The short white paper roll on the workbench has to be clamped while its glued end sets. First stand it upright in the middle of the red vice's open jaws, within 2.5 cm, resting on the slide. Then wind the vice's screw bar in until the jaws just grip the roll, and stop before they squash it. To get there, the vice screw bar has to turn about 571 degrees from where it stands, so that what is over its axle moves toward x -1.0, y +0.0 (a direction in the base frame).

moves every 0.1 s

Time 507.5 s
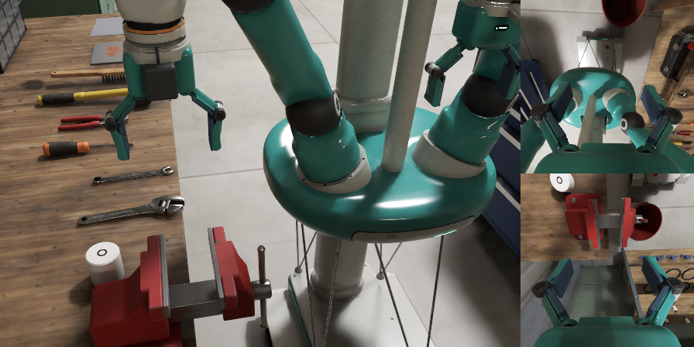C536 R472583376500600500598500519096e495549440 L571580403500600500402500481096e614544457

R500499501 L500499501
R496503503501497501500
R490508506502491502500
R482516511504486503500
R475524516505484504500
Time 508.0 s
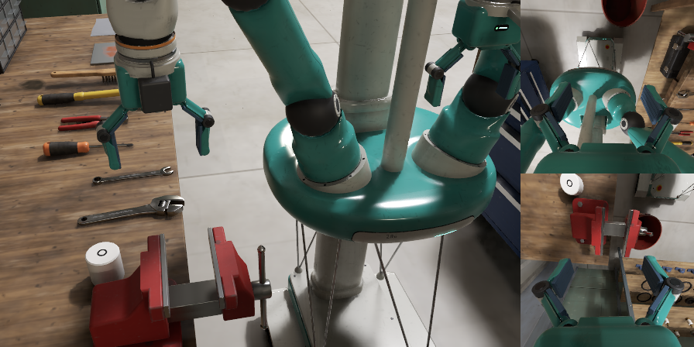C536 R467589379496600504594502533096e494549441 L571580403500600500402500481096e614544457

R470530519505483504500
R469533520505482504500
R469535519504482505500
R471536518504483505500
R473538516505483505500
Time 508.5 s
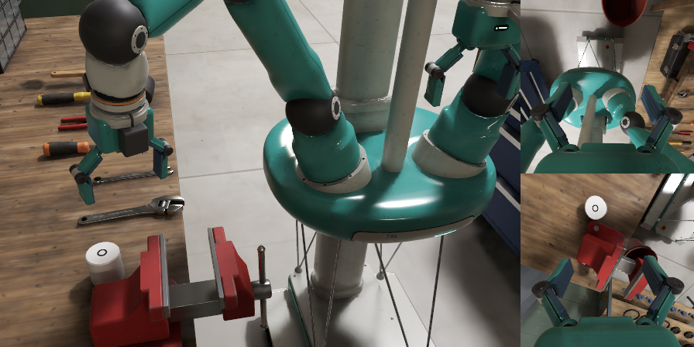C536 R450608389486599510578505562096e491548448 L571580403500600500402500481096e614544457

R475540515505483504500
R478542513505482504500
R481543511505482505500
R485543509505483505500
R489541506504483505500
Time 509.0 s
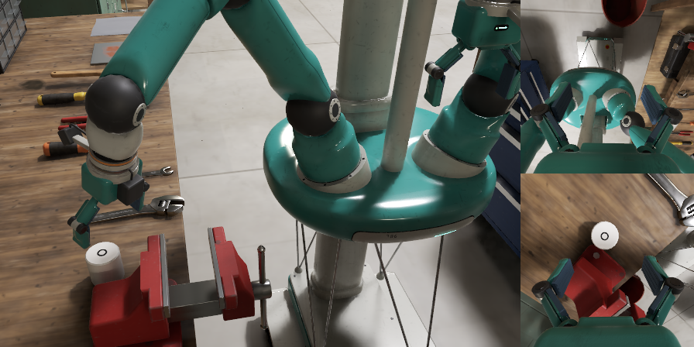C536 R440632395475596513554502584096e487550447 L571580403500600500402500481096e614544457

R493532504504484504500
R497520502504485504500
R499510501503490503500
R500503500501495501500
hold
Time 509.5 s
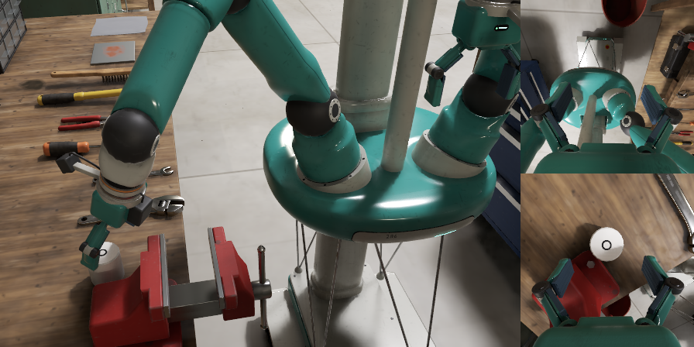C536 R439640396468594513537500593096e486551445 L571580403500600500402500481096e614544457

hold
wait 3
R500498501
hold
hold
R499500500
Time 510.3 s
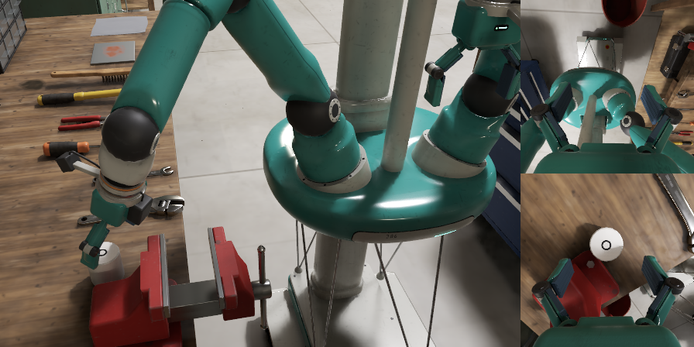C536 R439640396469594513537500593096e486551445 L571580403500600500402500481096e614544457

R496506501
R494513503500500500496
R491521505
R488526505500500500484
R489524505
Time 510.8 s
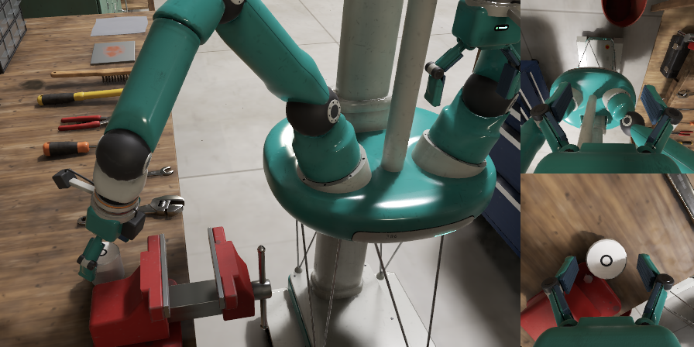C536 R434650398469594513537499593080e483554443 L571580403500600500402500481096e614544457

R493517503500500501484
R497508502
R499502501499500500471
R500500500
R500500500500500500500
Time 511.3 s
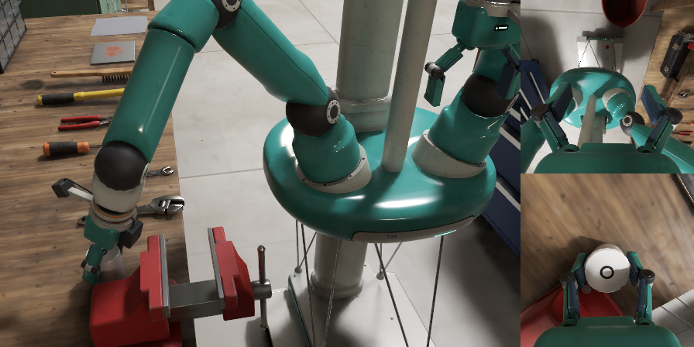C536 R433654398468594512537500593056e481556441 L571580403500600500402500481096e614544457

hold
hold
R500490500500497500500
R500478500500495500500
R500463500500492500500
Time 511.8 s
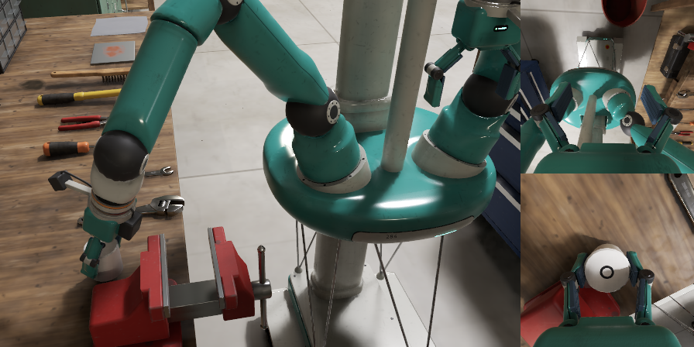C536 R433648398468594511532500595055e482554443 L571580403500600500402500481096e614544457

R501453500500490500500
R504448498500489500500
R509448495500490500500
R519454489500490500500
R529462484500489500500
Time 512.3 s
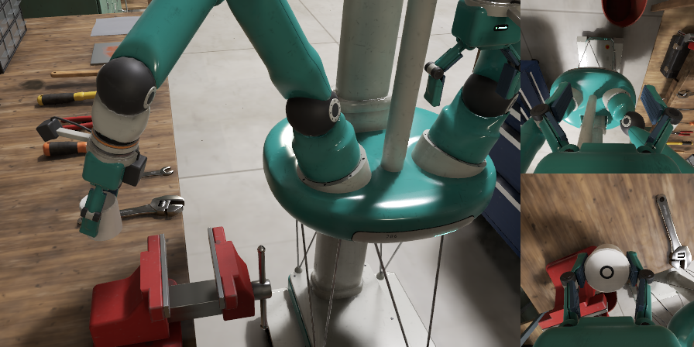C536 R437624396466594505515501599055e490547453 L571580403500600500402500481096e614544457

R538474479501489500500
R543485476501489499500
R545495475500490499500
R546501475499490499500
R544502476500489500500
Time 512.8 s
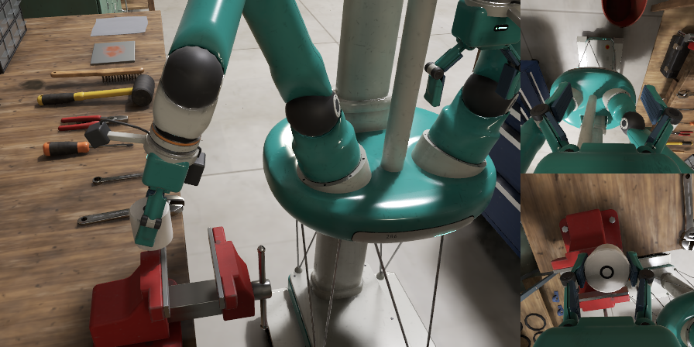C536 R462618382466594498493500600055e495545452 L571580403500600500402500481096e614544457

R539502478500489500500
R529502484500491499500
R518501490500493499500
R508500496
hold
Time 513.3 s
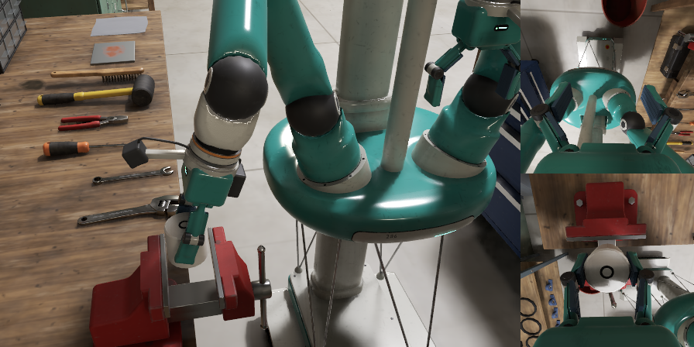C536 R473618375466594494481499598055e496545448 L571580403500600500402500481096e614544457

hold
hold
R501506500
R501514500
R501524500
R500530500
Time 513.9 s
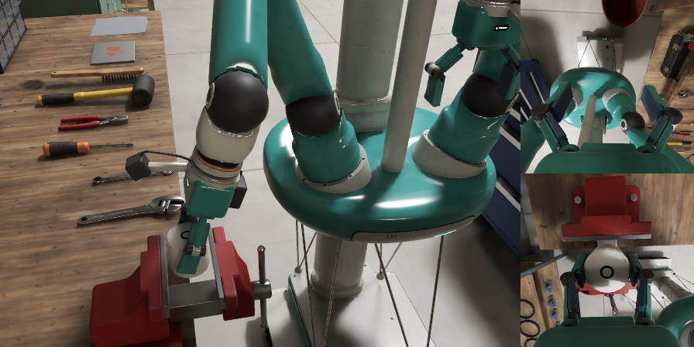C536 R473625375466594494481500598055e496546447 L571580403500600500402500481096e614544457

R500530501
R500525501
R500518501
R500511500
R500505500
